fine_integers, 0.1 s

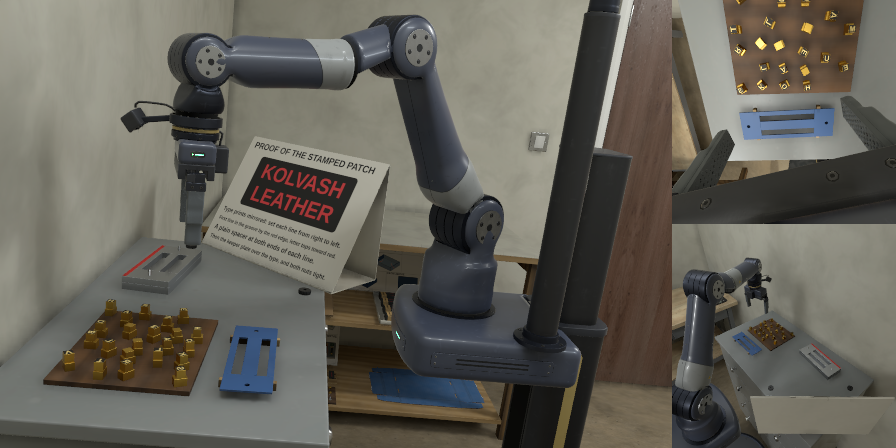R 537 296 1159, 1 1 -100, 27 -96 0, 110. Base. Camera 370 1120 1379, -4 -97 -23, -99 2 11
53711,29607,115854,-31075,-4355,-151,10988,0,0,0

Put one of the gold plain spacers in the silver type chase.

53708,29491,115886,-31075,-4357,-151,10988,0,287,1
